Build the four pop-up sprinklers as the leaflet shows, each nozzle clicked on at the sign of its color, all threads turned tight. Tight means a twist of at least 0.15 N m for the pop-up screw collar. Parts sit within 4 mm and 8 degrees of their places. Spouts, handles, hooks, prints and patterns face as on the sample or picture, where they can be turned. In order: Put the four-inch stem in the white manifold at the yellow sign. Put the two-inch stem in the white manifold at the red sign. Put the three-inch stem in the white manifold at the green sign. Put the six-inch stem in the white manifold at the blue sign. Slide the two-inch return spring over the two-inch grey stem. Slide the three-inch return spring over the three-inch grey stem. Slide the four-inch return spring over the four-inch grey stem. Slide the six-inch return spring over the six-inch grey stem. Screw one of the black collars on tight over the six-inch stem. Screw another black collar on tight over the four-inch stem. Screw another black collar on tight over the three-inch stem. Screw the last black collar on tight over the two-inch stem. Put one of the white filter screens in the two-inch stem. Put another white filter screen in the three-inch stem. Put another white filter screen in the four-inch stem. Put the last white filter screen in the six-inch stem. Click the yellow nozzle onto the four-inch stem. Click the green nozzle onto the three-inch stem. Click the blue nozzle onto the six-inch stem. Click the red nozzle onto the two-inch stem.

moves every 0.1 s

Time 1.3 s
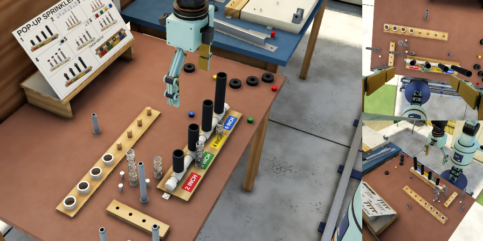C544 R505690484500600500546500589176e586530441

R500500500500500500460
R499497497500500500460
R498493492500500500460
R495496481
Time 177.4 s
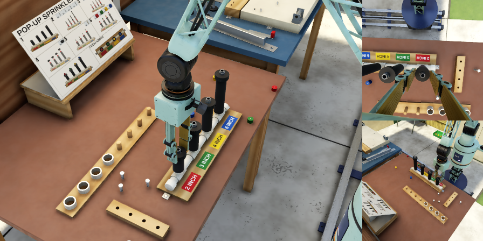C544 R498741468500600500445500416050e550553447

R500500500
hold
R500500500500502500494
R500500500500515500500
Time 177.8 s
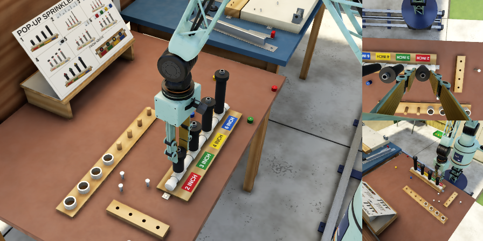C544 R498741468500600500444500417049e550553447

R500500500500531500500
R500500500500539500500
R500500500500540500500
R500500500500540500500
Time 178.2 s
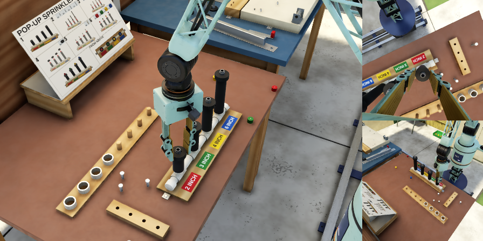C544 R498741468500600500409500458049e550553447

R500500500500540500500
R500500500500539500500
R500500500500539500500
R500500500500540500500
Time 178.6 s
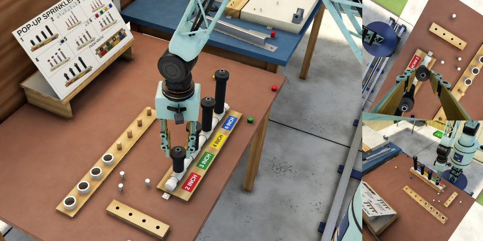C544 R498741468500600500402500517049e550553447

R500500500500540500500
R500500500500540500500
R500500500500540500500
R500500500500539500500
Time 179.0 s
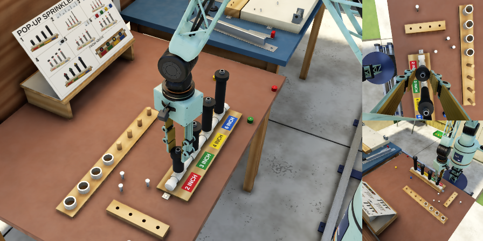C544 R498741468500600500430500572049e550553447

R500500500500539500500
R500500500500540500500
R500500500500540500500
R500500500500540500500
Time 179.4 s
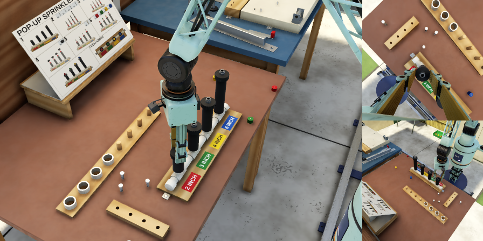C544 R498741468500600500484500599049e550553447

R500500500500540500500
R500500500500539500500
R500500500500540500500
R500500500500540500500
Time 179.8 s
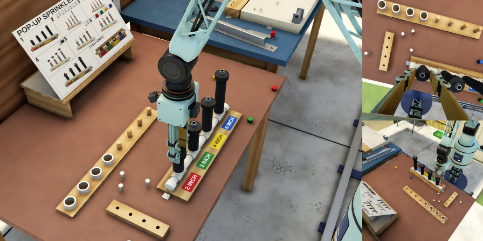C544 R498741468500600500544500590049e550553447

R500500500500540500500
R500500500500540500500
R500500500500540500500
R500500500500539500500
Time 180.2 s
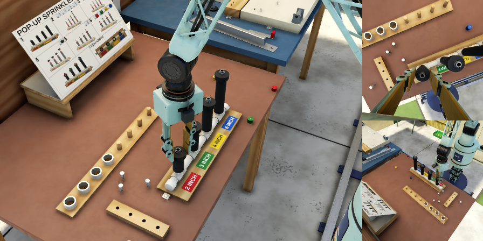C544 R498741468500600500588500547049e549553447

R500500500500539500500
R500500500500540500500
R500500500500540500500
R500500500500539500500
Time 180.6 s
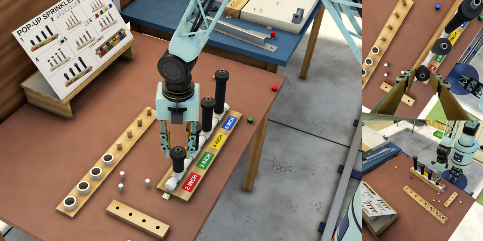C544 R498741468500600500599500488049e549553447

R500500500500539500500
R500500500500540500500
R500500500500532500500
R500500500500520500500
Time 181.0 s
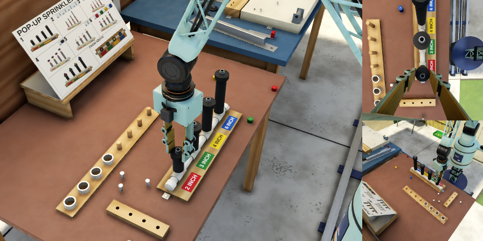C544 R498742468500600500577500437049e549553447

R500500500500514500500
R500500500500513500500
R500500500500513500500
R500500500500513500500
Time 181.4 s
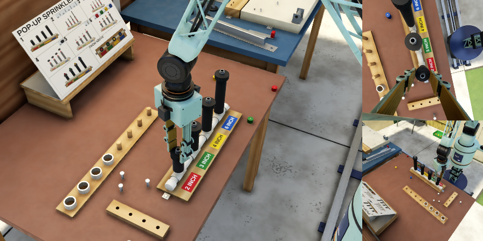C544 R498742468500600500562500422049e549553447

R500500500500513500500
R500500500500513500500
R500500500500515500500
R500500500500497500500
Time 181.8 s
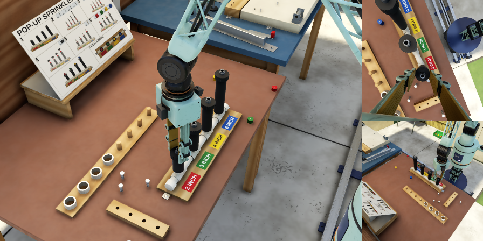C544 R497742468500600500548500413049e549553447

hold
hold
hold
hold
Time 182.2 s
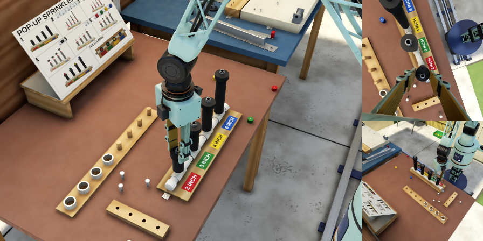C544 R497742468500600500555500416049e549553447

R500500500500501500500
R500500500500503500522
hold
hold
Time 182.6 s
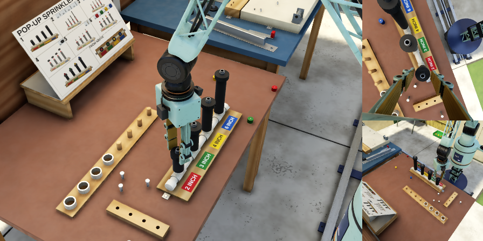C544 R498742468500600500553500415067e549553447

hold
R500498500
R500489500
R500479500500500500470
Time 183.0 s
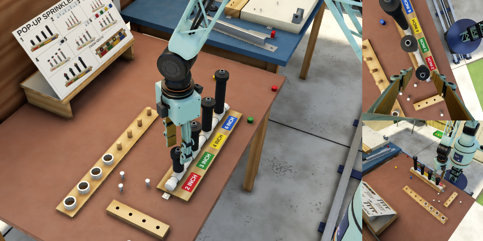C544 R497738468500600500553500415071e551552447

R500475498500498500500
R497478495500496500500
R491487486500493500500
R486496475500489499500
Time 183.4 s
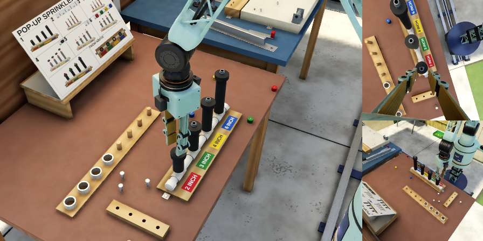C544 R495730464500600500560500420041e556547442

R480506463500484499500
R476511457500482500500
R474515455499481500500
R474516454499480500500
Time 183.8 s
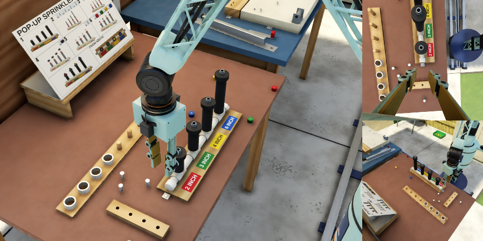C544 R485735445501600501580500439041e547551432

R474516454499480501500
R476517454498481501500
R475518455498481501500
R476521455498480501500
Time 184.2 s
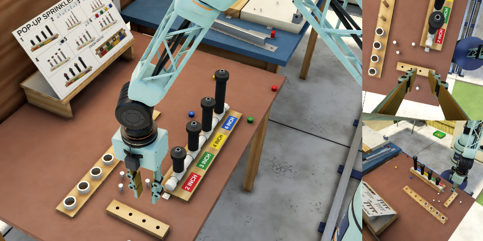C544 R474743425502600502594499466041e537558420

R476523456498480502500
R477525459498481502500
R479528462498482501500
R483530468498484501500
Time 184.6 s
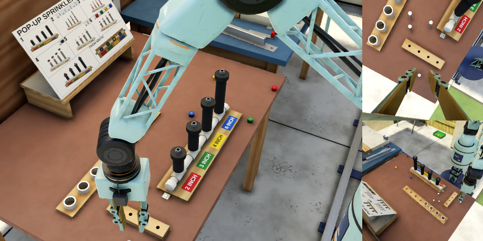C544 R465754407502600501600498494041e526568408

R489525480499488502500
R495517491499492502500
R499508497
R499503500
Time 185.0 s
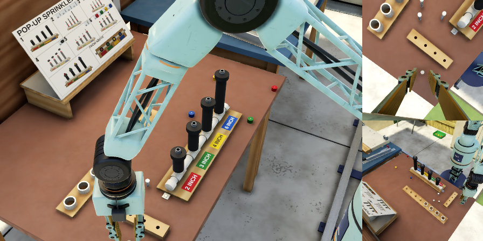C544 R463761403501600501600499504041e521574404

R500500500499500501500
hold
R500501500
R500506500
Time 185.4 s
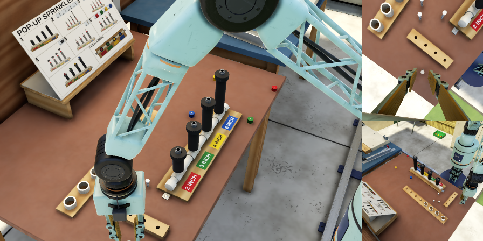C544 R463761403500600500600500504041e521574405

R500512501
R500512501
R500508500
R500504499
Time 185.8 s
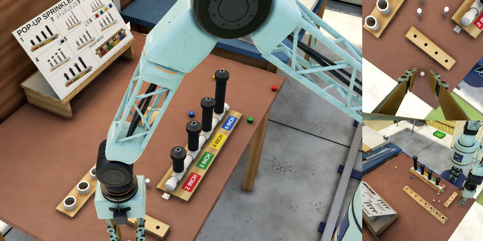C544 R463765403500600500600500504041e519577405

R500502500
hold
R500500500500500500470
hold
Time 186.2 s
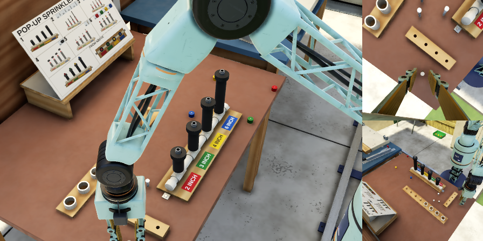C544 R463766403500600500600500504041e519577405

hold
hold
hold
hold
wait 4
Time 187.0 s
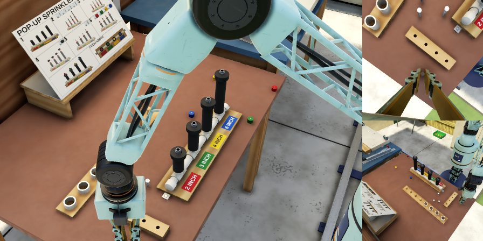C544 R463766403500600500600500504013e519577405

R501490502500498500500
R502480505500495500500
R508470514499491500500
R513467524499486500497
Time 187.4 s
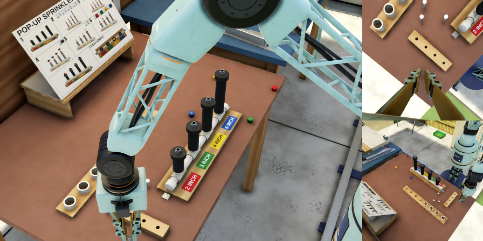C544 R464758406500600500599500512014e524571407

R518466532500484500500
R520468536501483499500
R521471538501483498500
R521472538501483498500
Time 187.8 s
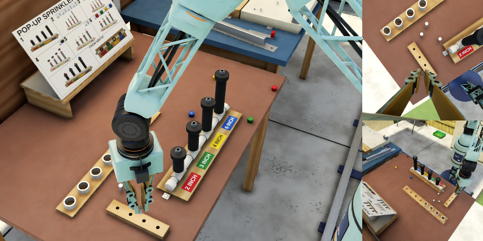C544 R472744421499600499593502537013e536559417

R521473539501482498500
R522474540501482498500
R522475541501483498500
R522475541501483499500
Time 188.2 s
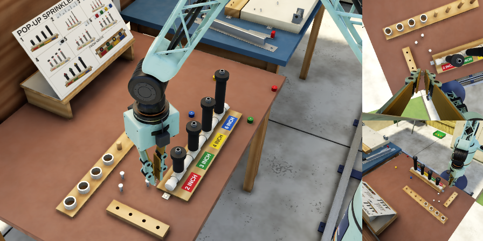C544 R482732439499600499580502561013e548550428

R522476540501483499500
R523476540502483499500
R521476541502483498500
R521479539501484498500
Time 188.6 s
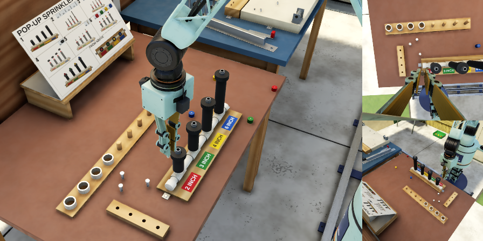C544 R491721457499600499561502579013e561542436

R517488533501487498500
R513497524502490499500
R506505513502494499500
R503509505502497499500
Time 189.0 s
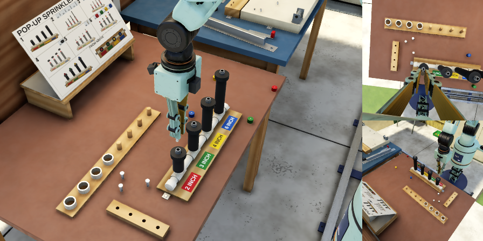C544 R497718468499600499547502588013e565541441

R501507501
R500502500501500499500
R500500500
hold
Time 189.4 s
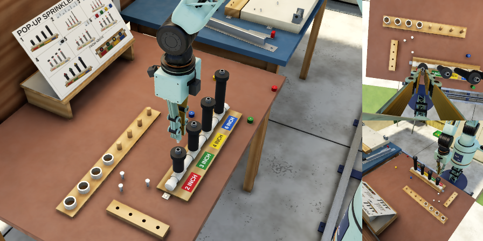C544 R497720468500600500546500589013e564541442

hold
hold
R500508500
R500516500
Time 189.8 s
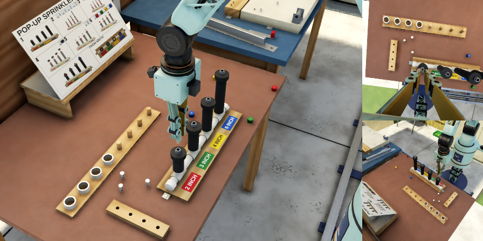C544 R498721468500600500547500589013e563542442

R500519501
R500515500
R500510500
R500508500
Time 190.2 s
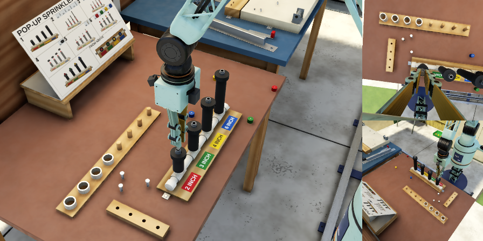C544 R497728468500600500547500588013e558546444

R500510500
R500513500
R499514500
R500511500500500500520
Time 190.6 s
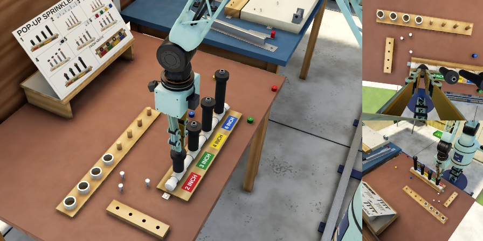C544 R497734468500600500547500588013e555548445

R500506500
R500502500
hold
hold
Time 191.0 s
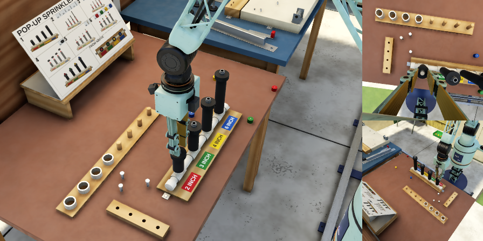C544 R497735468500600500547500588033e554549446

hold
hold
hold
R500491500500500500508
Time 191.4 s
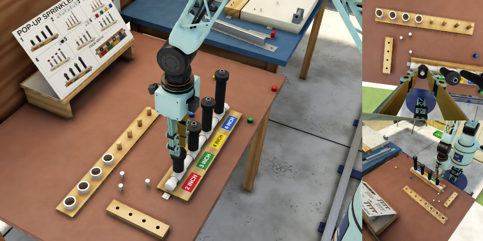C544 R497735468500600500547500588033e554549446

R498483499500501500500
R492483497500502500500
R482491496500503500500
R469500493500504500500
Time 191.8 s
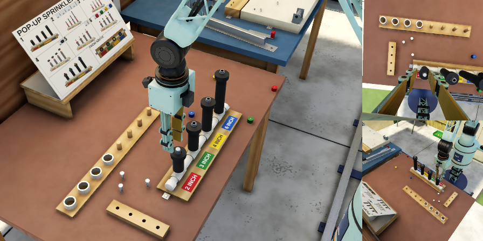C544 R492729467500600500550500587041e556547443

R460507489500505500500
R454513488500506500500
R453516488500507501500
R455522488500507501500
